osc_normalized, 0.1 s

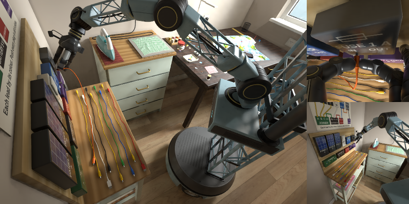R 982 270 1003, 14 71 -69, 71 -56 -43, 5, tips 0 -17 158, 30 95 177, 0 12 161, -30 95 176. Base. Camera 335 702 1519, 18 -64 -75, -92 -37 10

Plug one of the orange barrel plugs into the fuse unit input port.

[-0.009, 0.007, -0.016, 0.007, -0.011, -0.018, 0.88, 0.000, -0.008, 0.000, 0.000, 0.000, 0.000, 0.000, 0.010, 0.000, 0.000, 0.000, 0.000, 0.000, 0.000, 0.000]
